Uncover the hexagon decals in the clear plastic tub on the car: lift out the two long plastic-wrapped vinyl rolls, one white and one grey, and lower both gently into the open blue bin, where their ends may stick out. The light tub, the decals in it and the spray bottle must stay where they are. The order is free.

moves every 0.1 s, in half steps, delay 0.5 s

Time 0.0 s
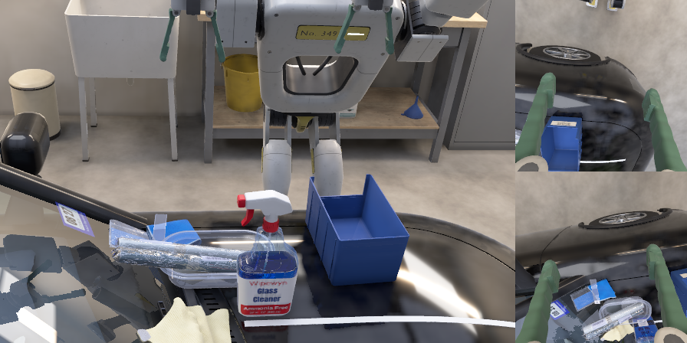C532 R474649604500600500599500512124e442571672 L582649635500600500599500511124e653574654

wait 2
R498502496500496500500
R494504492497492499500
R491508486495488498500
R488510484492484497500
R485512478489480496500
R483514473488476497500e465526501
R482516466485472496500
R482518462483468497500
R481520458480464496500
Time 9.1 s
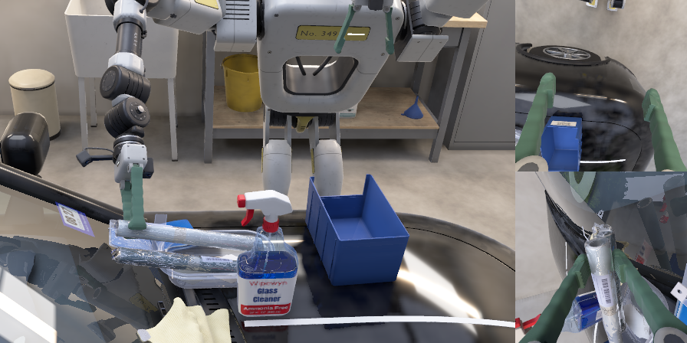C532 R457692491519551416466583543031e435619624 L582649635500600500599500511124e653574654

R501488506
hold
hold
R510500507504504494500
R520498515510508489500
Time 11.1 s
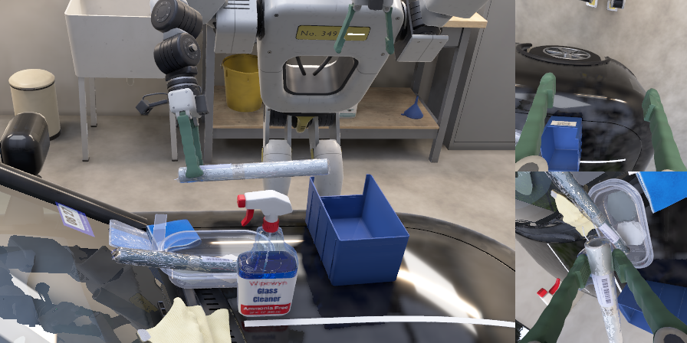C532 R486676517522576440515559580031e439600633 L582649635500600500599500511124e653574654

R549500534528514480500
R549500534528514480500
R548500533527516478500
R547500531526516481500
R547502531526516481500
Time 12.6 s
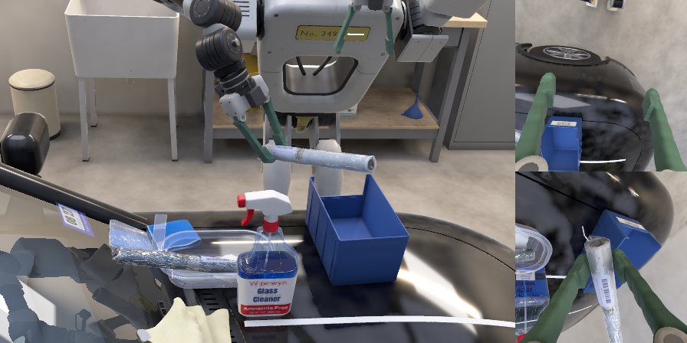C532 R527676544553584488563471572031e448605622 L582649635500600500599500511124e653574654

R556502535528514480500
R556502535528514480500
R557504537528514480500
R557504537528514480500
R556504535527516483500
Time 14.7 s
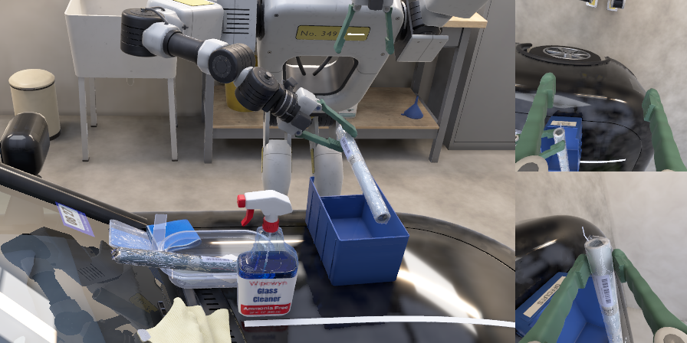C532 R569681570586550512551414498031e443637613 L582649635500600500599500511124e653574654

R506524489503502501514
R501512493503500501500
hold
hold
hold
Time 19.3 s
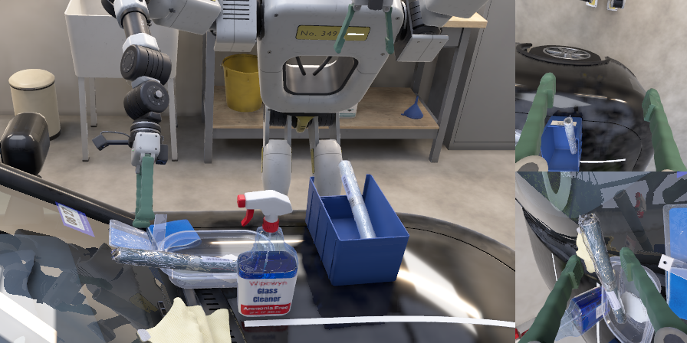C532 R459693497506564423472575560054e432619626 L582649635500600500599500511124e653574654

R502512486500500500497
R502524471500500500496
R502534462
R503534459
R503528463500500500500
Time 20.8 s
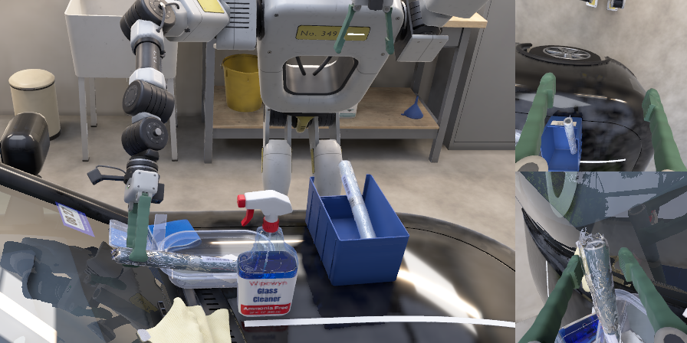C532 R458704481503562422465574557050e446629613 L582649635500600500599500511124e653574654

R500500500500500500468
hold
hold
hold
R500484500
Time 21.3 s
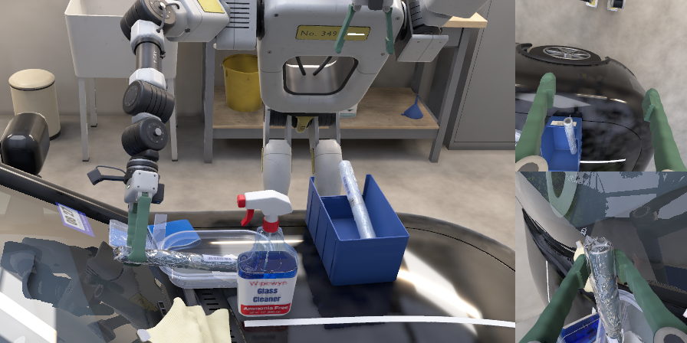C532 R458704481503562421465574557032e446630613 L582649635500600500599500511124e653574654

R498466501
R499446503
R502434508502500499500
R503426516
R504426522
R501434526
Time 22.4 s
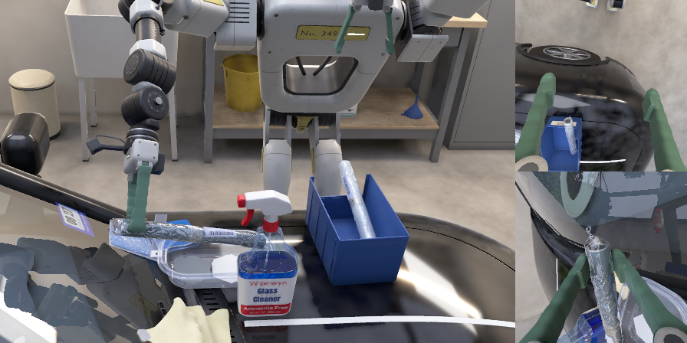C532 R458686484503562422464574557029e444619617 L582649635500600500599500511124e653574654

hold
hold
R509498509504504494500
R516498521508508489500
R525496535513512485500
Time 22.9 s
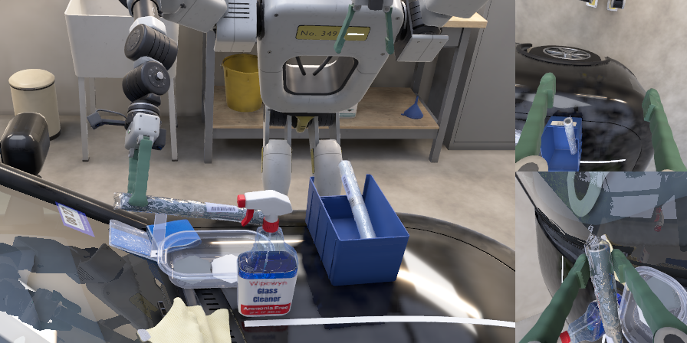C532 R458677488503562422464574558029e442612622 L582649635500600500599500511124e653574654

R531496543518514483500
R538498548521516479500
R543500550524518476500
R544500552525520477500
R546500551525518477500
R548500550527518477500
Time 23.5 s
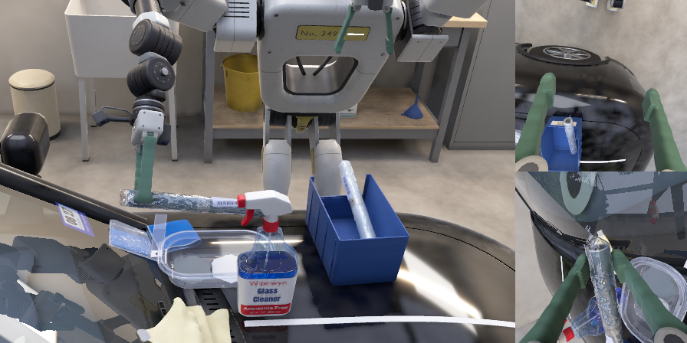C532 R461677492503566425473573563029e442610623 L582649635500600500599500511124e653574654

R548500550527518477500
R547500549527518477500
R547500549527518477500
R546500547527518478500e515500491
R550500545526516479500
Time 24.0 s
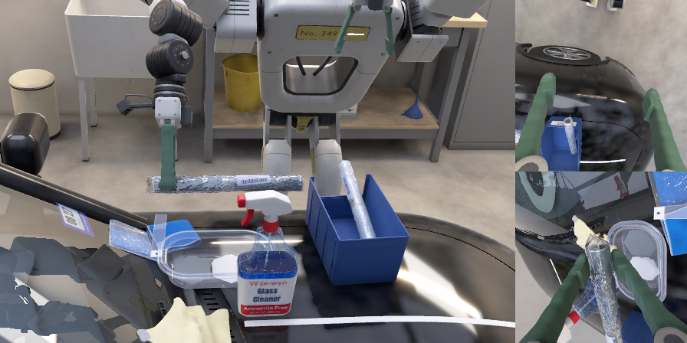C532 R472676506506579439498561579029e444605624 L582649635500600500599500511124e653574653

R549502543526518479500
R546500542527518478500
R545500541527518478500
R547500540528516480500
R545502539526518481500
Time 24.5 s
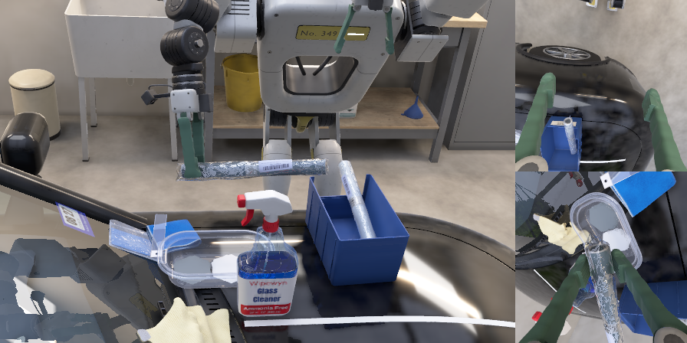C532 R485676519515589457524539589028e448603623 L582649635500600500599500511124e653574653

R546502536526518479500
R544502537527518478500
R546500536527516478500e506522484
R546500536526516481500
R547502535526518481500
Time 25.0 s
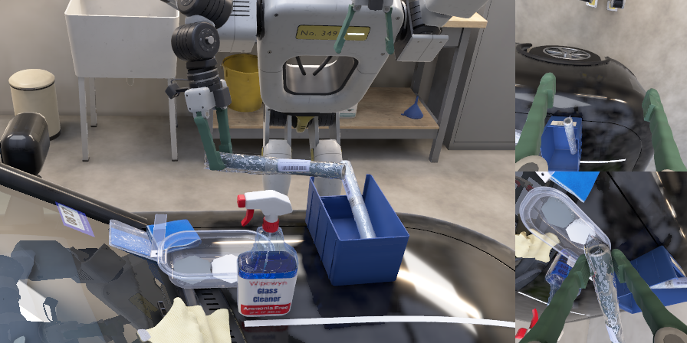C532 R498677531526594476544511589028e453604620 L582649635500600500599500511124e653574653

R550502536527518478500e494514496
R550500536527516478500e489518496
R550498536526516479500
R552502535526518481500
R553504537528516480500
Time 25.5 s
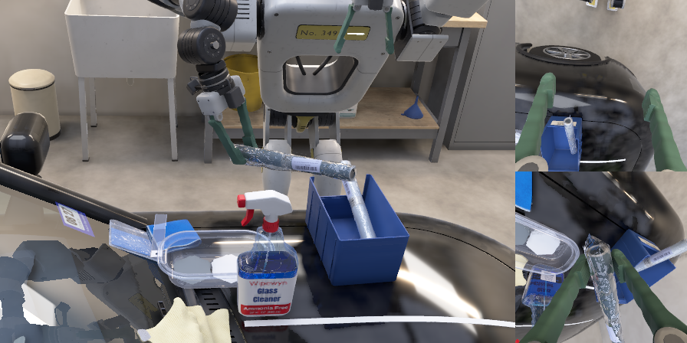C532 R510677540540591493558480579028e455608617 L582649635500600500599500511124e653574653

R556502535528516480500
R558502535528516480500
R558504535528516480500
R558504535528516480500
R559504532528516480500
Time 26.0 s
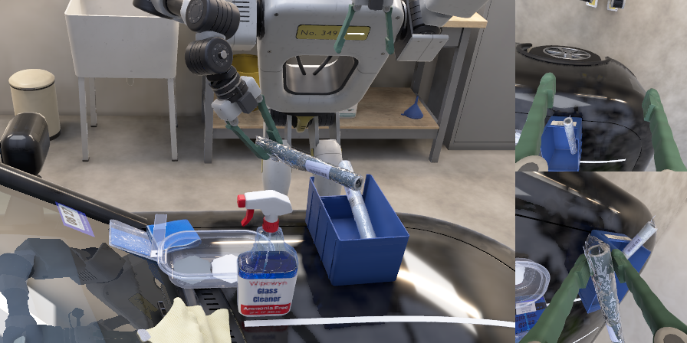C532 R524677550556583507564452560028e452614615 L582649635500600500599500511124e653574653

R561504531529516482500
R558506530529516482500
R553506524524512485500
R544504519520510486500e491540500
R534504515515508491500e492526502
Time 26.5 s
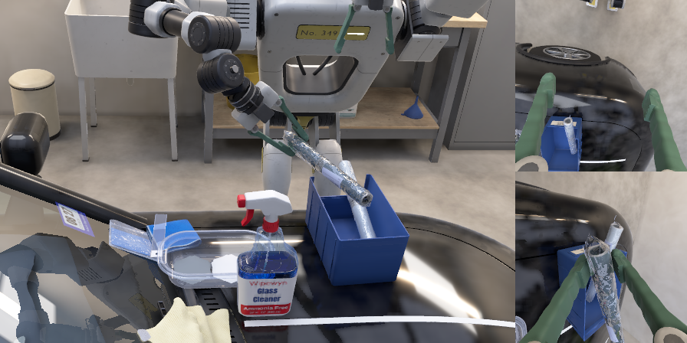C532 R540678560570569518561429534028e447627613 L582649635500600500599500511124e653574653

R523502511512506492500e493522503
hold
R503500501
hold
hold
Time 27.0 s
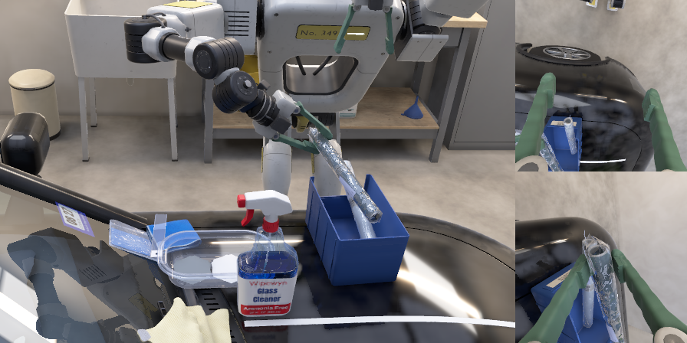C532 R554680567581553523553416507028e445641611 L582649635500600500599500511124e653574653

R500520496501506502500
R498542492504510503500e490514502
R497562488509514505500e490520507
R496572486511518504500e488526503
R500566485509514505500e498530501
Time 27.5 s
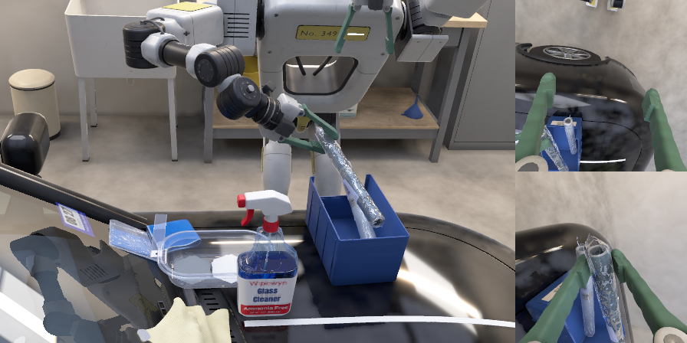C532 R558680568584549524551414501028e444644611 L582649635500600500599500511124e653574654

R499552483506510504500
R500534482504506503500
R500522487503502501518
hold
R499504498
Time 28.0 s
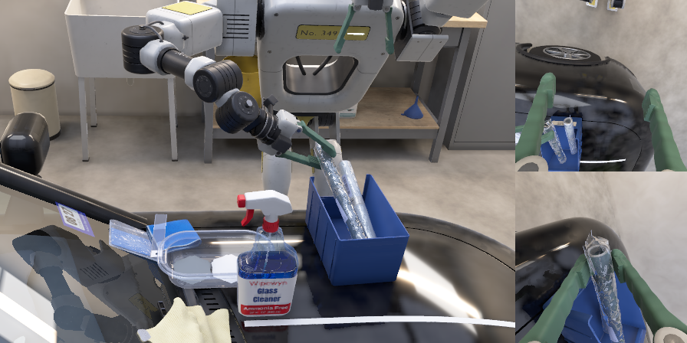C532 R557692566584551519553416491028e442648612 L582649635500600500599500511124e653574653

hold
hold
hold
R488496503500500500517
R476490505500500500523
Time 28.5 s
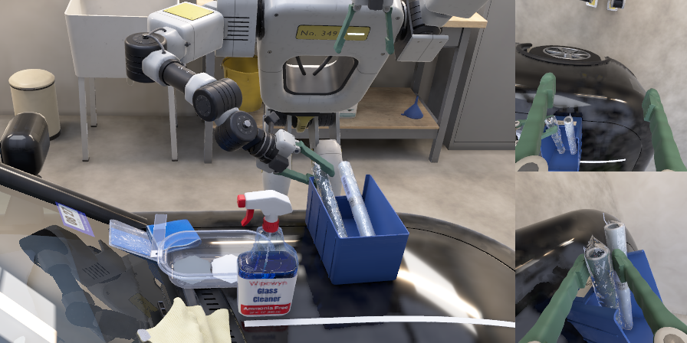C532 R557701562584551517554417485037e445652611 L582649635500600500599500511124e653574653

R459478502
R446464499500500500517
R436452499
R434446505500498500503
R440446508
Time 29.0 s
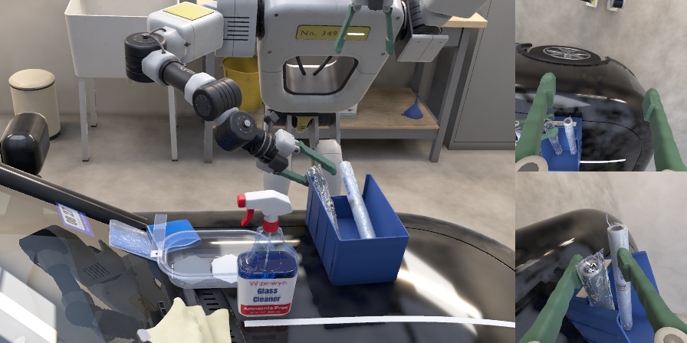C532 R556701562584552517554417485048e444652611 L582649635500600500599500511124e653574653

R449448508
R462460509
R475474507
R488488503
hold
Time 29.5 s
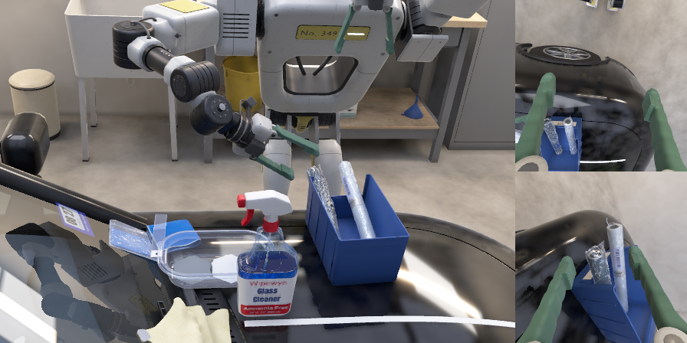C532 R542691563584552517554417485078e435645617 L582649635500600500599500511124e653574653

hold
hold
R500500500
hold
hold
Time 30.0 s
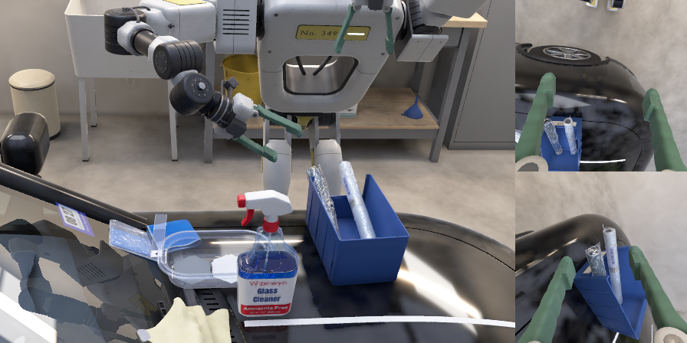C532 R532681565584552517554417485078e430640622 L582649635500600500599500511124e653574653

hold
hold
hold
hold
hold
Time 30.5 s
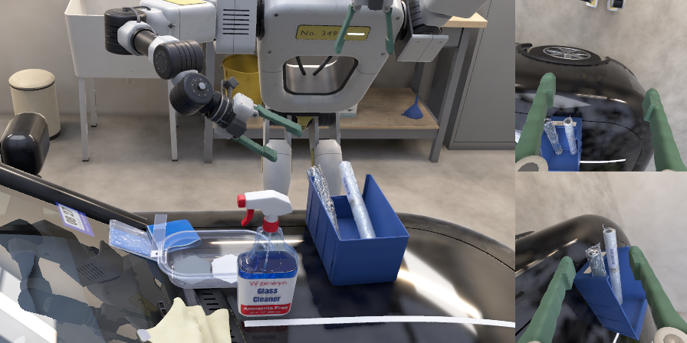C532 R533681565584552517554417485078e431640622 L582649635500600500599500511124e653574653

hold
hold
hold
hold
hold
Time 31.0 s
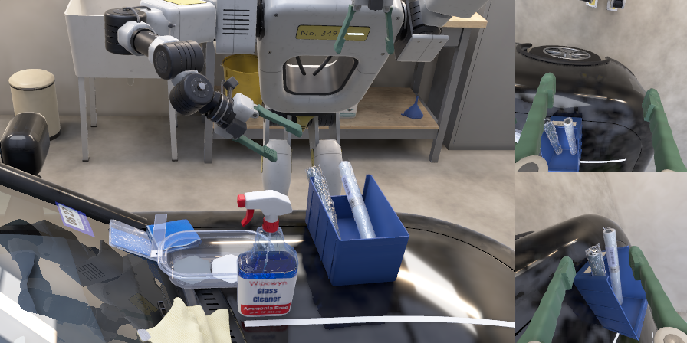C532 R533681565584552517554417485078e431640622 L582649635500600500599500511124e653574653

done
